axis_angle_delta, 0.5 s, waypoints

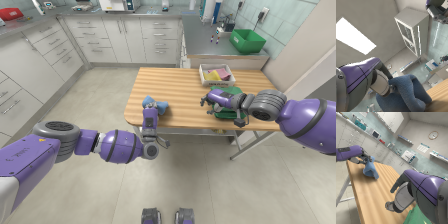R 492 -173 920, 25 18 -95, 77 56 31, 16, tips 15 25 124, 15 68 126, 6 44 74, -10 40 66. L 540 66 884, 95 0 -31, -31 0 -95, 0, tips 11 -40 122, 17 -58 125, 7 -45 63, -10 -43 56. Base. Head 0 52. Camera 161 0 1310, 62 0 -78, 0 -100 0

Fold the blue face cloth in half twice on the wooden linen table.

right position: 0.0 0.0 0.0; gripper: 1.7; thumb: 0.0 0.1 0.0; index: 0.0 -0.1 0.0; middle: 0.0 0.0 0.0; ring: 0.0 0.0 0.0
left position: -1.2 0.5 -1.2; rotation: -0.83 -0.55 0.09 0.1; thumb: 0.5 -1.1 -0.3; index: 0.1 1.2 -0.5; middle: 0.0 0.0 0.0; ring: 0.0 0.1 0.1
base: 0.0 0.0 0.0
